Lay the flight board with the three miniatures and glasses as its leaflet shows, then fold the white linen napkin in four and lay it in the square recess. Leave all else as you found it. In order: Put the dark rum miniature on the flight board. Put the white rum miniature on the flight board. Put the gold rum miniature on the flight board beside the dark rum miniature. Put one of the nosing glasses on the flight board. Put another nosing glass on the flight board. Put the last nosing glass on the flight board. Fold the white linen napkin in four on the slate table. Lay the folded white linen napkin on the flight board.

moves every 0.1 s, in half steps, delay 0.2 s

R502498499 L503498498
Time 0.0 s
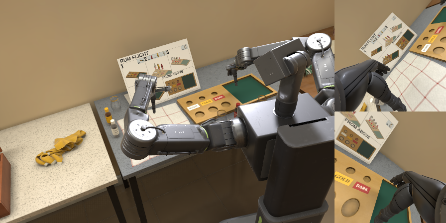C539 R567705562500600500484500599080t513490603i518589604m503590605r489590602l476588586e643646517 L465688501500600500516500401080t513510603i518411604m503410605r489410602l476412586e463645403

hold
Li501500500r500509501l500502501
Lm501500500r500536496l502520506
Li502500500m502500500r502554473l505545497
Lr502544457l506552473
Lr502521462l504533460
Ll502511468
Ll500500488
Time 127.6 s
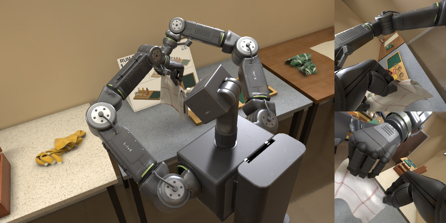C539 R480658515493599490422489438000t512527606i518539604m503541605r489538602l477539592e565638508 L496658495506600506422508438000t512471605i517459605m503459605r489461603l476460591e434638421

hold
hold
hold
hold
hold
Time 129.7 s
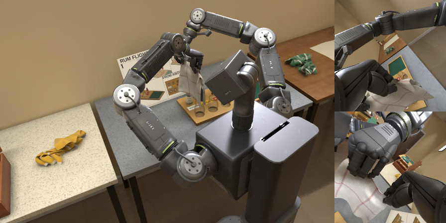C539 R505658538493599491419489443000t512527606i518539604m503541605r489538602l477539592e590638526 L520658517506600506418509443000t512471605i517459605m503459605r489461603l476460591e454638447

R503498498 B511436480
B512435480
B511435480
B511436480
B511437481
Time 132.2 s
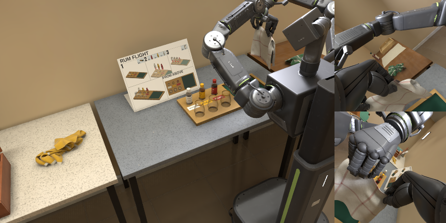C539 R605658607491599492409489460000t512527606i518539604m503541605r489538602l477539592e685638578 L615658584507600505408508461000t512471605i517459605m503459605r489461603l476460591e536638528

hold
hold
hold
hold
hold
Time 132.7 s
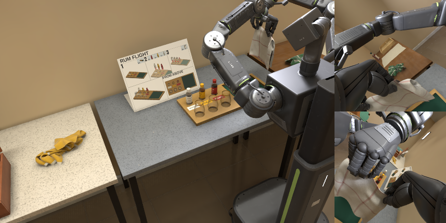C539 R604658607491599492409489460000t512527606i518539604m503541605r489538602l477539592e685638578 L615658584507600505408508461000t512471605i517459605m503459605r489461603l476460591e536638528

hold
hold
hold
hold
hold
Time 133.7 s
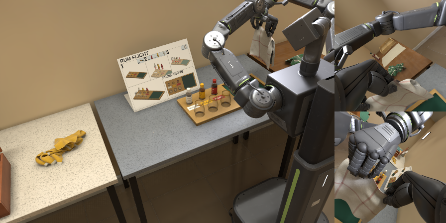C539 R604658606491599492409489460000t512527606i518539604m503541605r489538602l477539592e685638578 L615658584507600505408508461000t512471605i517459605m503459605r489461603l476460591e536638528

hold
hold
hold
hold
hold
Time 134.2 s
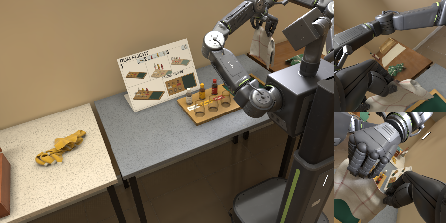C539 R604658606491599492409489460000t512527606i518539604m503541605r489538602l477539592e685638578 L615658584507600505408508461000t512471605i517459605m503459605r489461603l476460591e536638528

hold
hold
R504524500 L504524500
R511550503 L511552503
R519578505 L516580504499500503500
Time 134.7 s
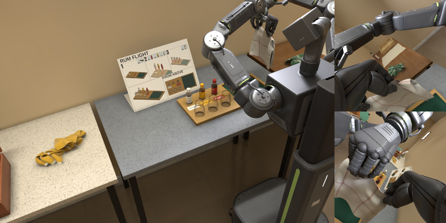C539 R604658606491599492409489460000t512527606i518539604m503541605r489538602l477539592e685638578 L615658584507600505408508461000t512471605i517459605m503459605r489461603l476460591e536638528

R523592508499500503500e536540509 L520594507e499534519
R525602507e535542508 L523602508e499536519
R525604507 L525604507e502538520
R525604507 L524606505502500499500e503542521
R522604506501500497500 L521606504e503546521
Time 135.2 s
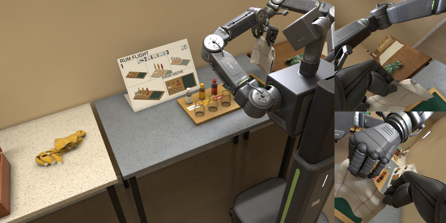C539 R608674608490599492409488460000t512527606i518539604m503541605r489538602l477539592e691645580 L618674585506600504408507461000t512471605i517459605m503459605r489461603l476460591e535644531

R514600504 L513602502r500501500e501546518
R503594498 L503594498e495542512
R486582492501500502500 L485582490500500500500e485534502
R469568483499500503500 L469568483499500503500
R456558477499500503500 L456558477
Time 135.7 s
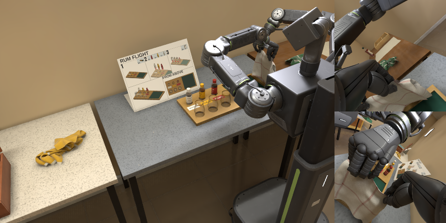C539 R612696610491599492409488460000t512527606i518539604m503541605r489538602l477539592e696654581 L622696587506600505408508461000t512471605i517459605m503459605r489461603l476460591e536653535

R450550474498500504500e473538518 L448550475498500504500
R447546473499500505500 L444548472496500505500
R444544472499500505500 L444544472497500506500
R443544470499500505500 L444544472497500506500
R443542470499500505500 L443542470497500506500
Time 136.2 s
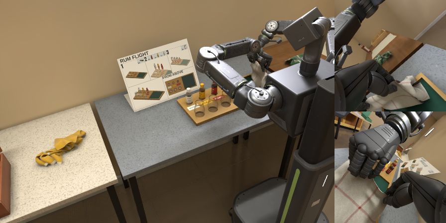C539 R603710606489599491409486460000t512527606i518539604m503541605r489538602l477539592e692660584 L613710583504600504408505461000t512471605i517459605m503459605r489461603l476460591e529658532

R443542470499500505500 L442542471497500506500
R443542470497500506500e456524512 L443542473497500506500
R444544472497502506500 L444544472499500505500e466512469
R444544472499502505500 L446546471497500506500e470514471
R444546472499500505500 L446544471497500506500e469516470
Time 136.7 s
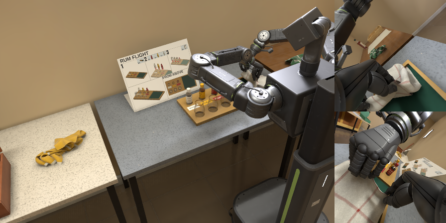C539 R591719600485598489410482461000t512527605i518539604m503541605r489538602l477539592e684666587 L601719577500600502408501461000t512471605i517459605m503459605r489461603l476460591e520662526

R445546474500500507500 L446546471497500506500e472520472
R447548473 L445546474499500505500
R448548475499500505500 L448548475499500505500
R451544475499500505500e459550501 L451546475497500506500
R457538478e467548498 L457540478
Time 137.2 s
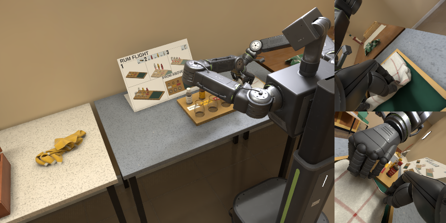C539 R579729595481597487411478461000t512527605i518539604m503541605r489538602l477539592e674672589 L589729572496600500408496461000t512471605i517459605m503459605r489461603l476460591e513665519

R472526484e480534498 L472526484
Re486516499
hold
hold
L500500500
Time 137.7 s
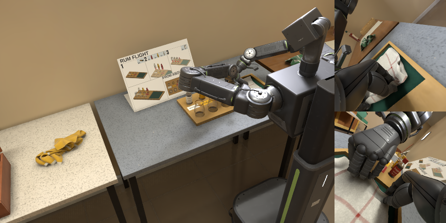C539 R571737591479597487411475461000t512528605i518539605m503541605r489538602l477539592e668679589 L581737568493600499408493461000t512471605i517459605m503459605r489461603l476460591e509669515

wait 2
Rt502514496i499495498m501498499r500502501l499502500 Lt502489496i500505498m500503498r500499500l500498501
Rt501506498i500504501m501506500r500508501l498507501 Lt501496498i501496500m500495500r499491501l499492501
Rt501497499i500514502m500514501r500515501l498518501 Lt501505499i501487501m500486500r499484500l499485501
Rt501493499i500514501m500511499r500515500l499517500 Lt500508500i500484501m501488500r499484499l500481500
Rt500491500i499518500m500511500 Lt500510501i500486500m500488500r501490499l501489500
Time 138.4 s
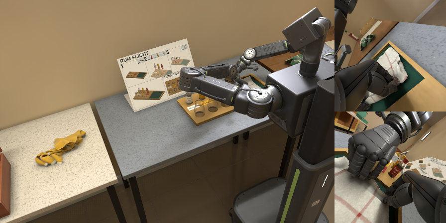C539 R571737591479597487411475461001t512528605i518540605m503543606r489540602l476542592e668679589 L580737568493600499408493461000t512471605i517459605m503458605r489459603l476458592e509669515

Rt500493500i500512499r500507499l501505499 Lt500505501i500493500m500494500r501494499l501494499
Rt500495500i500505499l502503499 Lt500502500r501497500
Rt500496500r500503500
Rl501501500
Ll501500500
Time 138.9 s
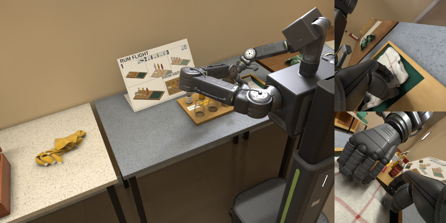C539 R571737591479597487411475461024t513521604i518559606m503557605r489557602l476559592e668679589 L580737568493600499408493461024t513479605i518442606m503442605r489443602l476441592e509669515

R502486499 L501484497
R502462499 L501458497
R503432498500502500500t500500501 L501428497500498500500t500505500i500496500m500495500r500495500l500495500
R506410499t500502500e512448500 L497406495500496500500t500511500i500490500m500490500r500489500l500492500e493456481
R516406504499508498500t500496500i500506500m500506500r500506500l500506500e522438499 L488402491500490500500m500490500l500490500e490452471
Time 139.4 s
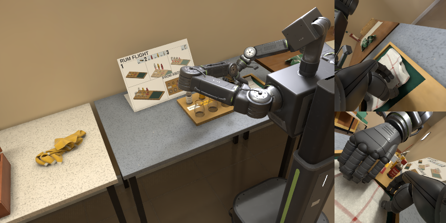C539 R571733592479597487411475461026t513519604i518558606m503558606r489558602l477560592e668678589 L580733568493600499408493461024t512479604i518442606m503442605r489442602l477440592e509668514

R529414511500516496500t500491500i500511500m500511500r500511500l500509500 L476412486502482499500l500493500e486454460
R542430517500522493500 L467428482501474497500
R551442521502526492500l500506500 L460442479501468497500
R557452522501528490500 L457450478501466497500
R557456522501530490500 L457454478501466497500
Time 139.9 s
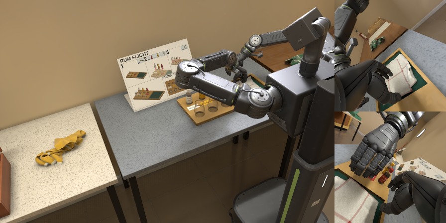C539 R576716594480597489407478470043t513512605i518568606m503568606r489568602l477568592e674665588 L576715566494600499413494450045t512490604i518432606m503431605r489431602l477429592e506658507

R557456522501530490500 L457454478501468497500
R557456522503530489500e543440475 L457454478502468499500
R558456524503530489500 L457454478502468499500
R558456524503530489500 L457452478502466499500
R557458522501530490500 L457452478501466497500
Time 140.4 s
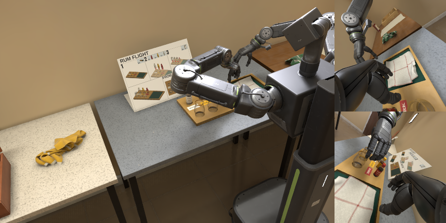C539 R588707599485599494402485492045t513510605i518569606m503569606r489569602l477571592e686654584 L566705562496600499428497430045t512490604i518432606m503431605r489431602l477429592e501655494

R555458523501530490500 L457452478501466497500
R556458525500530488500 L457454478501468497500
R555458523502528487500e534476475 L457454478502468499500
R557456522503530489500e535486477 L460456479502470499500
R558456524503530489500e536492479 L464460482502472499500
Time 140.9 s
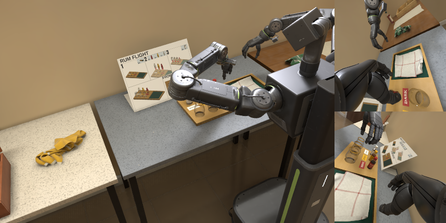C539 R601698604492600498401492514045t513510605i518569606m503569606r489569602l477571592e695644578 L557695558499600500448499415045t512490604i518432606m503431605r489431602l477429592e498653482

R555458523503528489500e530492480 L473470486502478499500
R549464520501524490500e525494483 L485482490
R536474514500518493500e517498490
R521484509e509500495
R509492504501506497500e502500499
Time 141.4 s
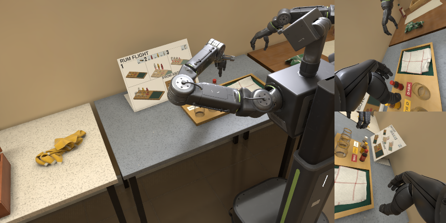C539 R612689609499600500406499534045t513510605i518569606m503569606r489569602l477571592e703641573 L551688555500600501463501407045t512490604i518432606m503431605r489431602l477429592e498653474

R502498499502502499500
L502498499
hold
R501502497500498500500
R493516495500490500500
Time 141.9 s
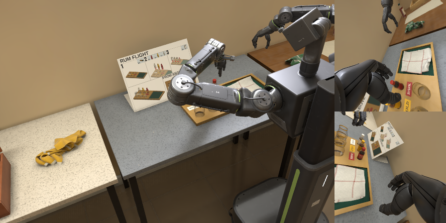C539 R614688610500600500407500537045t513510605i518569606m503569606r489569602l477571592e704641572 L551688555500600501463501407045t512490604i518432606m503431605r489431602l477429592e498653474

R484534493500482500500
R472556488500472500500
R466572485500464500500
R462582483499458503500e465540534
R461586481499456503500
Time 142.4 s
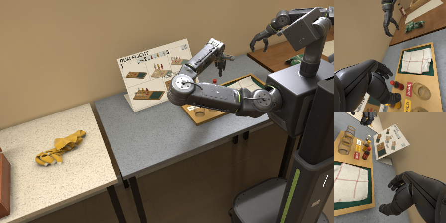C539 R611695609501600500403500526045t513510605i518569606m503569606r489569602l477571592e702644574 L551688555500600501463501407045t512490604i518432606m503431605r489431602l477429592e498653474

R459588482499454503500
R458588480501454502500
R458588480501456502500
R461586481501458502500
R468584484501464502500e451556524
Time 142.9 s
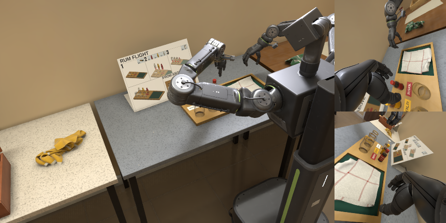C539 R602713606500600500400500493045t513510605i518569606m503569606r489569602l477571592e694654582 L551688555500600501463501407045t512490604i518432606m503431605r489431602l477429592e498653474

R474582487501472502500e457550518
R486574492501482502500e466540513
R494566494e477536509
R501552497e489530504 Le501496502
R502538499
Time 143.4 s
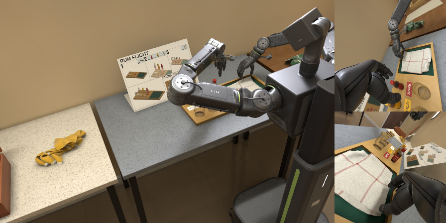C539 R595731603499600500404499470045t513510605i518569606m503569606r489569602l477571592e684665587 L551688555500600501463501407045t512490604i518432606m503431605r489431602l477429592e498653474

R502522499
R502506499
R501480497
R502452499
R504426500500502500500
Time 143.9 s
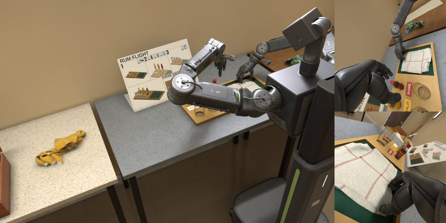C539 R595737603499600500405499470045t513510605i518569606m503569606r489569602l477571592e683670588 L551688555500600501463501407045t512490604i518432606m503431605r489431602l477429592e498653473

R513410502500506500500e520456491
R525400507500516500500e529444486
R539396512499524498500
R551394517499532498500
R559396521499538498500
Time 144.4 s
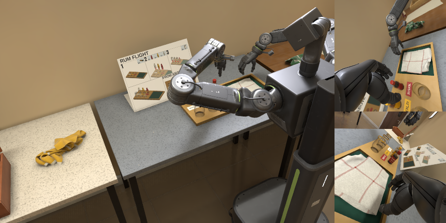C539 R598721604499600500403499475045t513510605i518569606m503569606r489569602l477571592e687662586 L551688555500600501463501407045t512490604i518432606m503431605r489431602l477429592e498653473

R561400522499540498500
R559404521499538498500e552458465
R549418518500532500500e542464469
R538436513500524500500e528472477
R525462507499516498500
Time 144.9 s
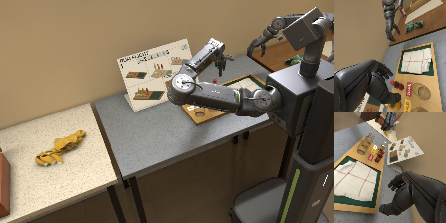C539 R610699609500600500400500502045t513510605i518569606m503569606r489569602l477571592e699652579 L551688555500600501463501407045t512490604i518432606m503431605r489431602l477429592e498653473

hold
R504494500
hold
hold
hold
hold
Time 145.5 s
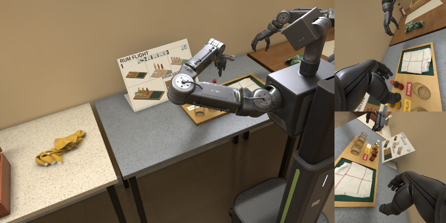C539 R614693610500600500401500512045t513510605i518569606m503569606r489569602l477571592e703648575 L551688555500600501463501407045t512490604i518432606m503431605r489431602l477429592e498652474

hold
R503500501
hold
hold
hold
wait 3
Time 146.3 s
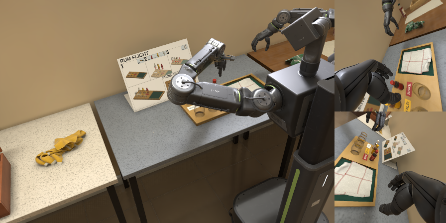C539 R614693610500600500401500512045t513510605i518569606m503569606r489569602l477571592e703648576 L551688555500600501463501407045t512490604i518432606m503431605r489431602l477429592e498652474

hold
hold
hold
hold
hold
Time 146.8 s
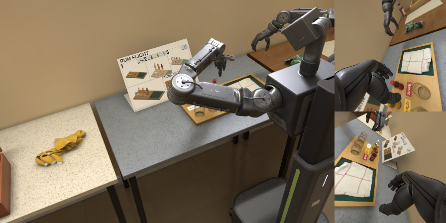C539 R614693610500600500401500512045t513510605i518569606m503569606r489569602l477571592e703648576 L551688555500600501463501407045t512490604i518432606m503431605r489431602l477429592e498652474

done
